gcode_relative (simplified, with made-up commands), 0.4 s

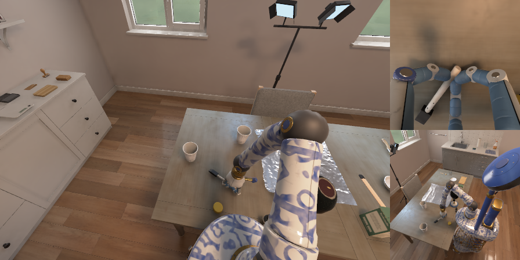R 410 83 7, 0 0 -100, -93 36 0, 3, tips 0 -16 132, 6 5 131, -5 4 132. Base. Head 17 47. Camera 16 174 843, 65 20 -73, 29 -96 0

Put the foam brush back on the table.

G91 G1 X0.1 Y0.1 Z-3.9 A0.0 B0.0 C0.0 S3.3
